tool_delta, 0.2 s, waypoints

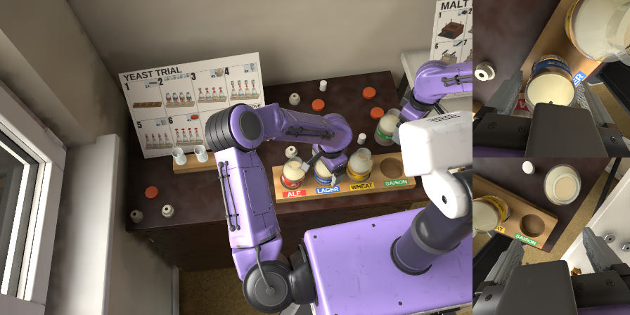R 370 1020 606, -1 100 0, 74 1 67, 94. L 145 1111 534, 0 100 0, 47 0 -88, 86. Base. Camera 1193, -10 88 47, 99 11 0

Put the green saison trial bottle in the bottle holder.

R528515492500500508500 L500500467500500500500 B500500500
